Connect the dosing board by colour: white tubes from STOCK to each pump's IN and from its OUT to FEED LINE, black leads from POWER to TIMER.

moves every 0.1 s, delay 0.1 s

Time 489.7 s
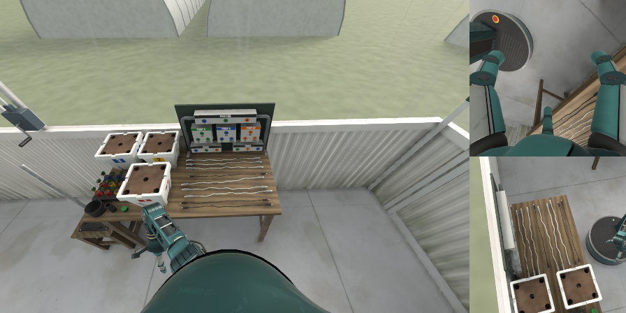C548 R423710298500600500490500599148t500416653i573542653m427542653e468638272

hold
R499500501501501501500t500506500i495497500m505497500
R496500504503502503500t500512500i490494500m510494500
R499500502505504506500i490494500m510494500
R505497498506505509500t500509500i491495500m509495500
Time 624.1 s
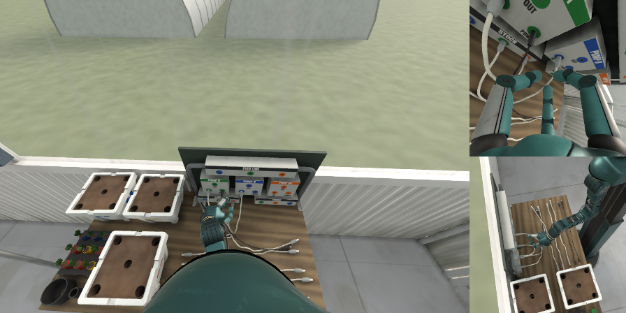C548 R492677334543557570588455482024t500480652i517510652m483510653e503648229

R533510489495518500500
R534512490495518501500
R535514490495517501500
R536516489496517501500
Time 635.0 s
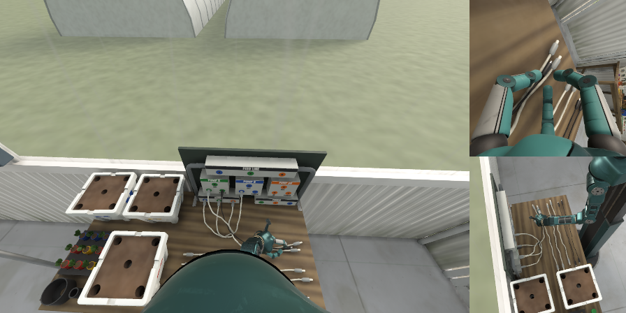C548 R556723304580560498528460413024t500479653i517510652m483510653e496649235

R506501500500499500500t500502499i499499500m501500499
R513503499
R516503498500499500500t500502500m501500500
R515504498
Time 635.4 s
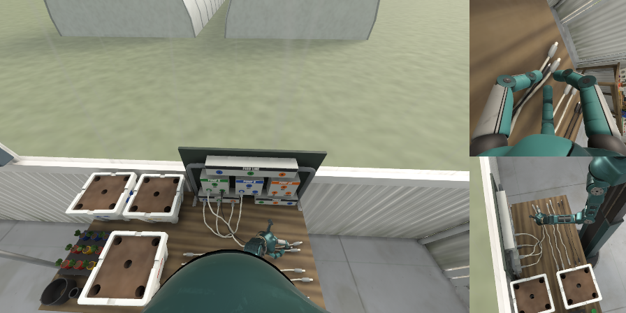C548 R560723304580560499529460413022t500481652i517510652m483510652e496649236

R510508499
R505511500
R502510500
R501508500
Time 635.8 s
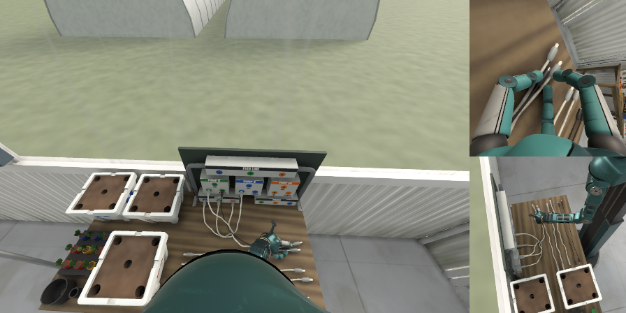C548 R564727303580560499529460413021t500482653i516509652m484509652e496649239

R500505499500500500500t500498500
hold
Rt500496501
Rm498501501
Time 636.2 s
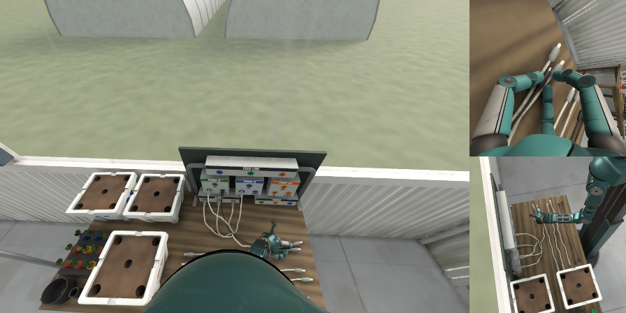C548 R564727304580560500529460413019t500483651i516509652m485509652e497649240

Rt500495502
Rt500512499m513493496
Rt500514498m517490492
Rt500514497
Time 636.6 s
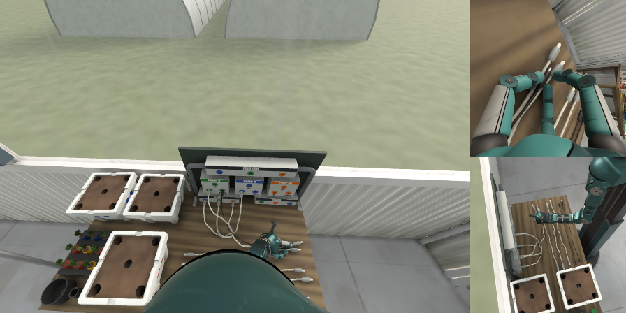C548 R564728304580560500530460413015t500486652i516509652m487508652e497649240

Rt500521493m520489487
Rt500524490
Rt500526488
Rt500525487
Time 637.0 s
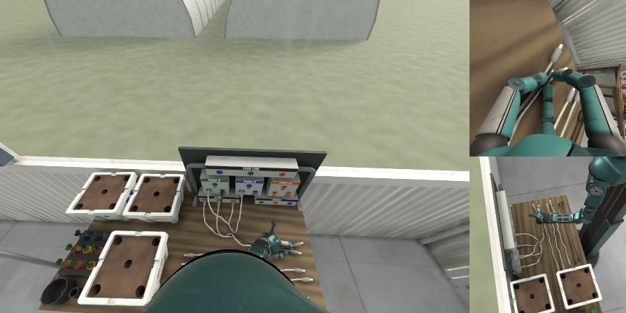C548 R564727304580560500530460413013t500491654i516509652m486508653e497649240

R500504498t500522487m522487486
Rt500519489m524487485
hold
hold
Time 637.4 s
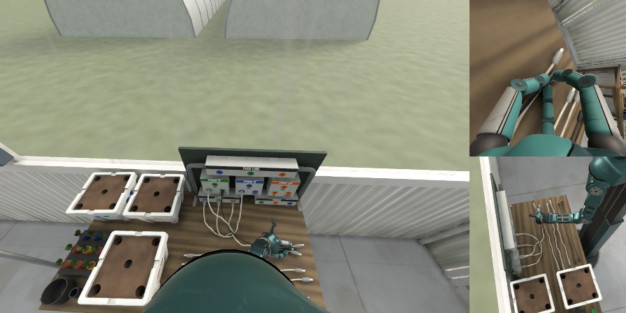C548 R564727304580559500530460413012t500494653i516509652m484509653e497649240

R499497501
R498490506
R498491515
R497496522
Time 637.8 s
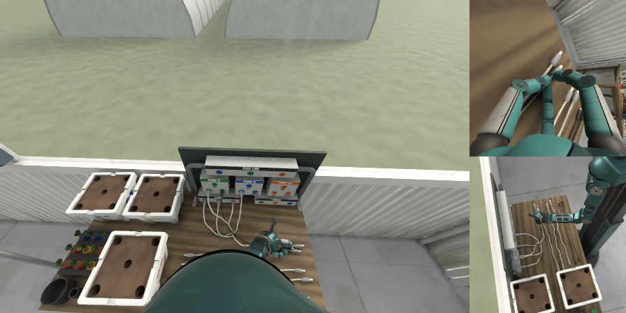C548 R563725306580560500529460413011t500499651i516509652m482510654e497649240

R496499524
R496500523
R497503516
R498506509
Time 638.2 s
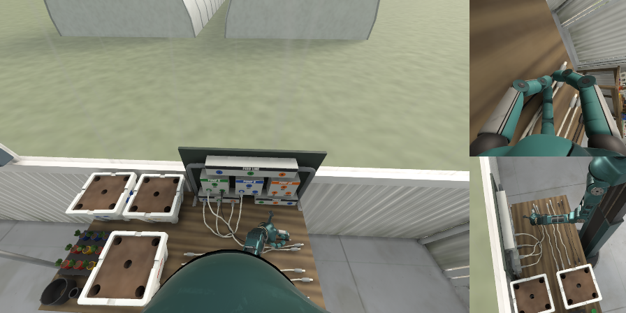C548 R562725316580560499529460413010t500500650i516509652m482511654e500649247

R499507504
R500506501
R500503500
hold
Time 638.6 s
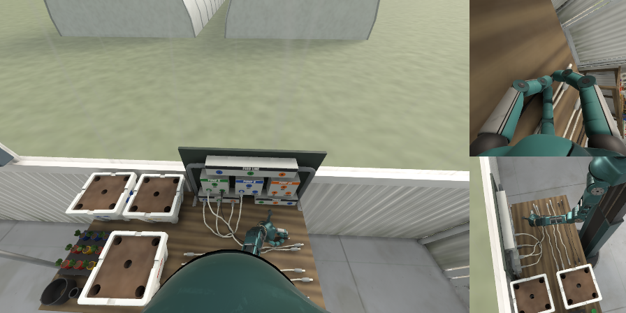C548 R562727317580560499529460413010t500500650i516509652m482511654e501649251

hold
Rt500507496m514492493
Rt500501500m501500500
Rt500499500i501501500m499500500
Rt500498500i502501500m499501500
Rt500498499i503502500m498501499
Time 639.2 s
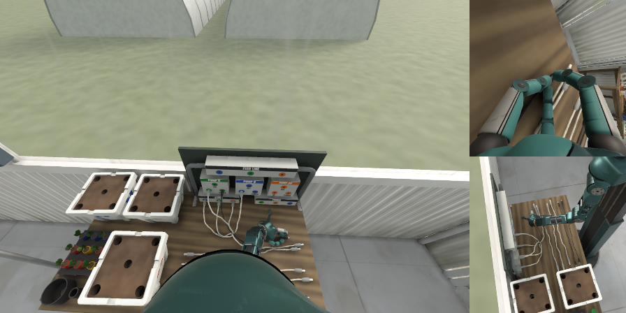C548 R562727318580560500530460413012t500498651i516510652m480511655e502649251

Rt500498499i503502500m497502500
Rt500487500i506504500m494504499
Rt500481500i504502500
Rt500484501i502501500m494503499
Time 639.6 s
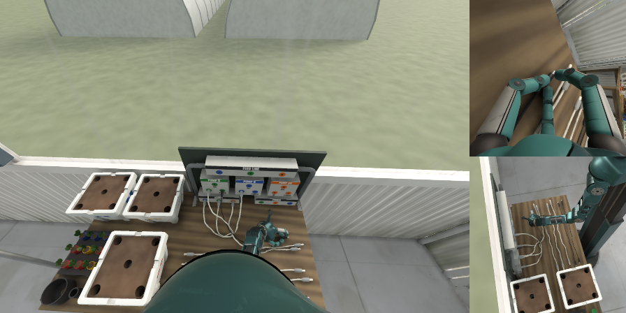C548 R562727318580560500530460413019t500493651i520512652m480511653e501649251

Rt500493501i499499500
R498497498t500500501i497498500
R495490498i496498500
R489487500i496498500m499500501
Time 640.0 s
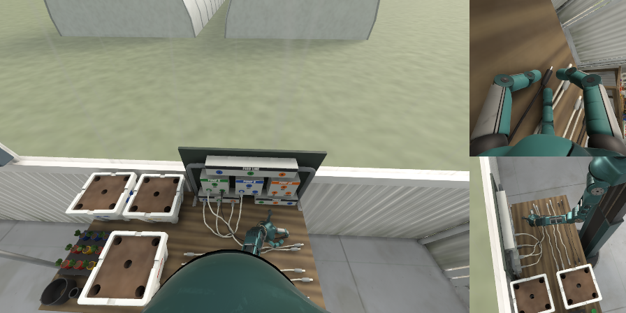C548 R561727317580560499529460413032t500479652i521512652m476514652e501649250

R480490501500501500500m503498500
R481495501m505497500
R489498501500501500500m506497500
Rm505497500
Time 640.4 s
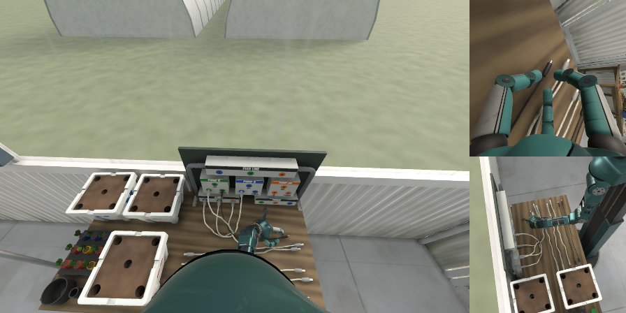C548 R555722317580560499529460413028t500480652i518510652m477513652e499649246

hold
Rm502499500
R500500500
hold
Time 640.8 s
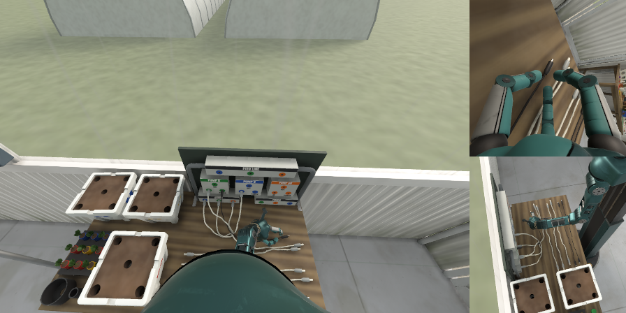C548 R553722317580560498528460413024t500480652i518510652m482510652e499649246

hold
R508502499500497500500t500502500i497498499m503498499
R517503497500494500500t500512495i485491492m515491492
R521504496500493500500t500504499i495497498m505497498
R519504497500494500500t500512495i485491492m515491492
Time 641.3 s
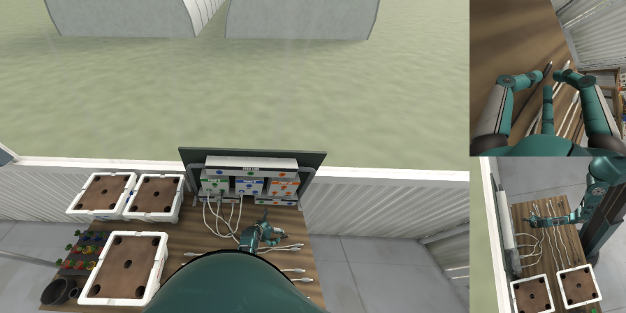C548 R557723317580560502532460414016t500483651i514508651m486508651e499649245

R513507498t500494503i508505504m492505504
R506510500500499499500
R502510501
R500507501i505503502
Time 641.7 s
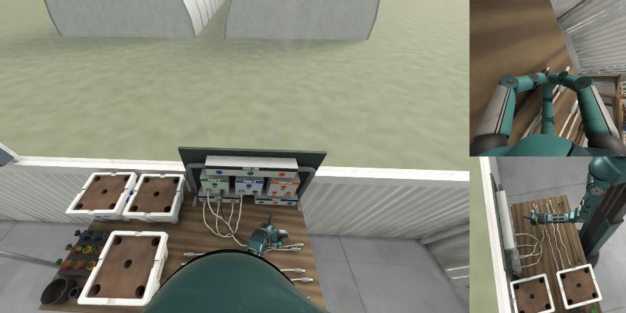C548 R563726316580560506537460416012t500484651i512507650m488507650e500649247

R500504500
Rm499501501
R500503499500500501500t500497501
hold
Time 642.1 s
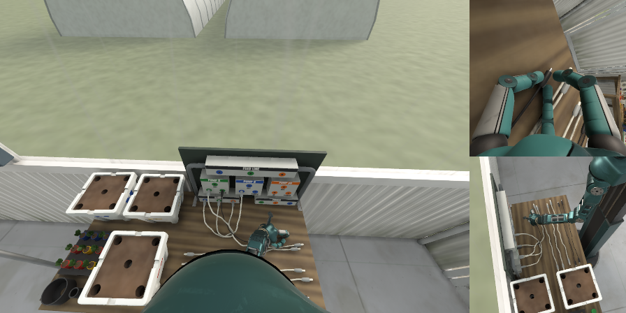C548 R563728317580560507537460416019t500483652i517510652m485509651e501649249

Rt500496502m498501502
Rt500507501m510494500
Rt500518497m516491493
hold
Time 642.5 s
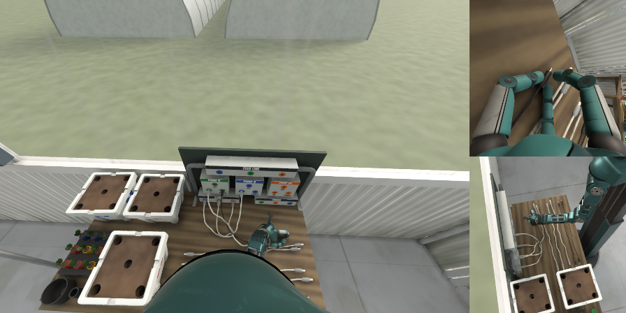C548 R563728317580560507537460416018t500484652i517510652m486508652e501649249

Rt500513496m512492492
Rt500511496m513491492
Rm513491492
Rm513491492
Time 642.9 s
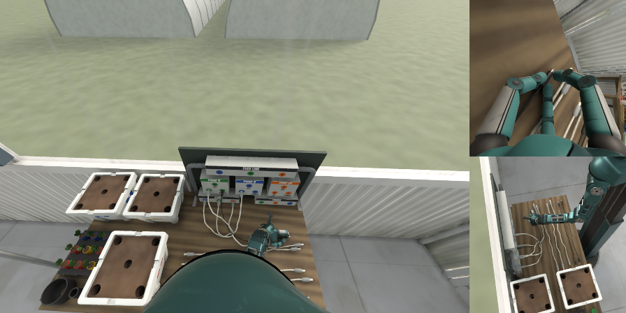C548 R563728317580560507537460416014t500489654i517510652m487507653e501649248

hold
Rt499510496
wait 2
R499494499499499500500
R498485499499497500500
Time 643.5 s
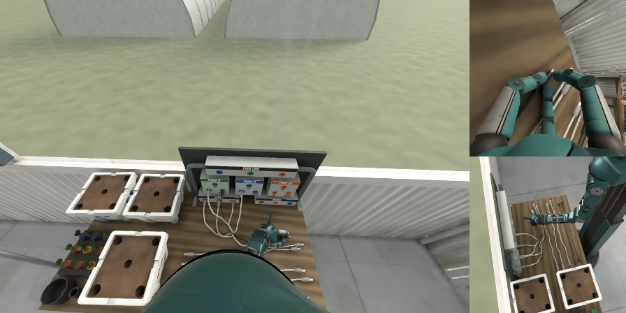C548 R563728317580560507537460416014t500489655i517510652m487507653e501649248

R495477504499492499500
R491475506498487499500
R489479508498484499500
R489485509498482498500
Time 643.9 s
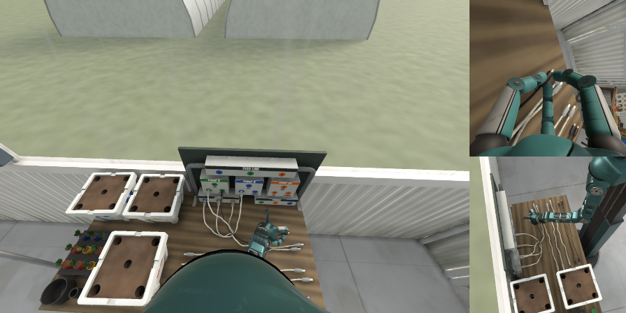C548 R560718319578560517549458423013t500489655i517510652m488507652e498649242

R489490510498482498500
R490492510499482498500
R490493509499482498500
R490494509498482498500
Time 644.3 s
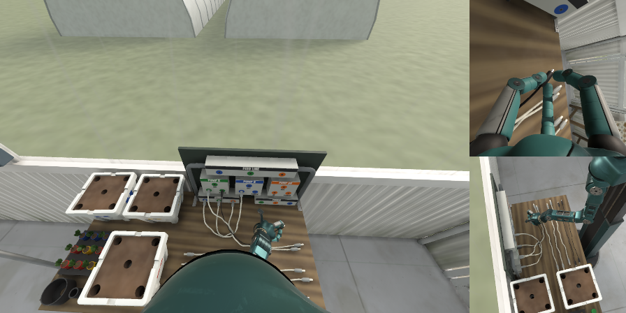C548 R555714323573558537566455440013t500489655i517510652m488507652e496649237

R489494509498482499500
R489494509499482499500
R489495509499482498500
R490495509499482498500
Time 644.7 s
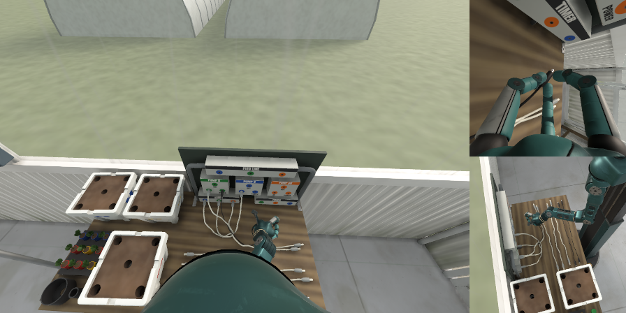C548 R550711328561558554579452461013t500489655i517510652m488507652e495649237

R490495509499482499500
R490496509498482499500
R490496509498483498500
R490496509498483498500
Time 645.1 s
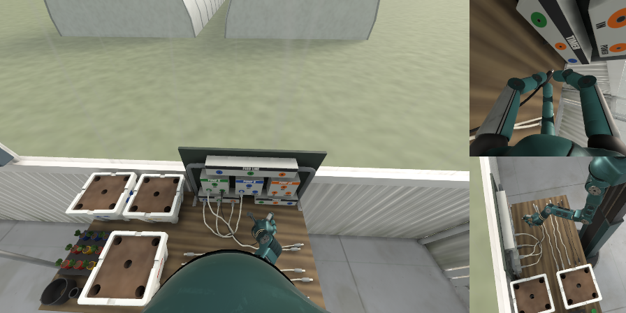C548 R545709332546558567585450485013t500489655i517510652m488507652e496649239

R490497509498482498500
R490498510499482499500
R490500511499483499500
R490501514498483498500
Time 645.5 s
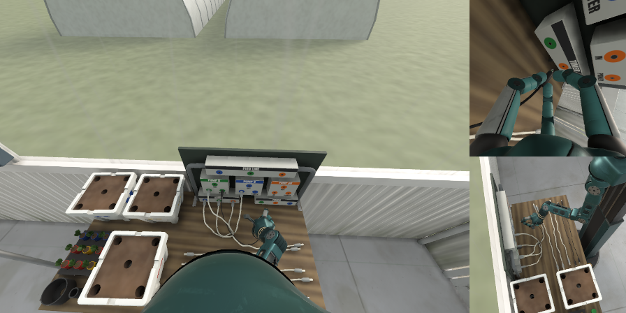C548 R540708337528558576585448509013t500489655i517510652m488507652e498649243

R491506518498485498500
R494509521499488499500
R497509517499493499500
R499507511
